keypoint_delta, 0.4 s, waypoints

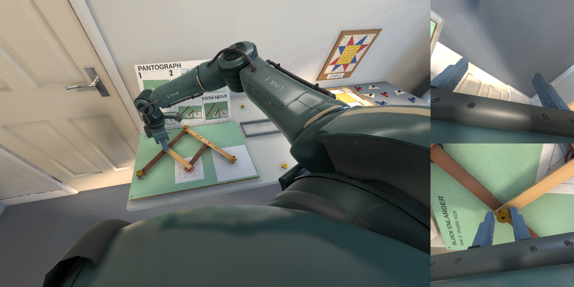R -211 475 406, 0 100 0, 45 0 -89, 28. L -531 199 24, 0 100 0, -82 0 -57, 110. Base. Head -35 49. Camera 529, 0 75 66, 100 0 0

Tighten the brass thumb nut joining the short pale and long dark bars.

R500500499491500495508500506 L500500500 B500500500
